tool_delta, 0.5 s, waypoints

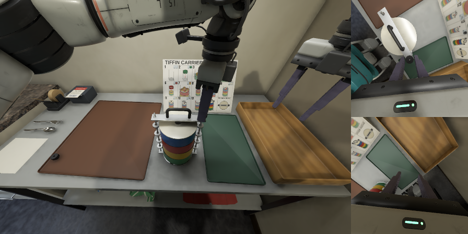R 339 228 260, 0 100 0, 60 0 -80, 60. L 88 252 270, 0 100 0, 38 0 92, 34. Base. Head 0 45. Camera 501, 0 71 71, 100 0 0

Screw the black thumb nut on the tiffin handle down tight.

R500500500 L500500500500500375500 B500500500
